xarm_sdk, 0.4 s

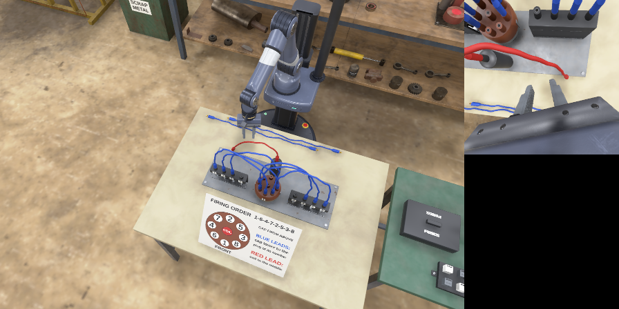R 516 -63 191, 25 10 -96, 34 -94 0, 34. Base. Camera 1329 211 1529, -45 -20 -87, -37 93 -3
arm.set_servo_cartesian([516.0, -63.0, 190.6, -179.8, -15.5, 20.1])
arm.set_gripper_position(265)
base.move(0.0, 0.0, 0.0)

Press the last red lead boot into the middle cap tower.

arm.set_servo_cartesian([517.6, -116.5, 189.9, -179.5, -15.1, 38.3])
base.move(0.1, 0.2, 0.0)
